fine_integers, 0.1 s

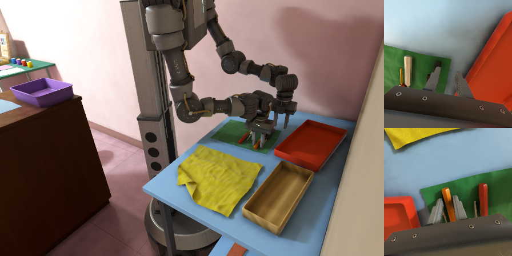R 394 -99 18, 0 0 -100, -93 37 0, 24. L 497 27 51, -1 0 -100, 93 -38 -1, 36. Base. Camera 338 -1032 623, -22 84 -49, 97 22 -7
39391,-9922,1807,-17637,25998,-47,2430,49669,2687,5075,-26033,-17522,145,3605,0,0,0

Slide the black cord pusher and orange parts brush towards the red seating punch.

39469,-9998,2794,-17615,25963,-34,2430,49675,2694,5075,-26035,-17522,148,3605,-9,0,-3
